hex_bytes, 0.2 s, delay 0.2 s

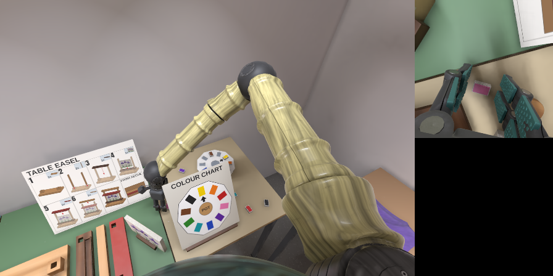R -205 840 447, -3 100 0, 12 0 99, 50. Base. Camera 884, 0 69 72, 100 0 0

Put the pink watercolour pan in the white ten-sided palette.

80D7FF8447E280381E8DC800800800
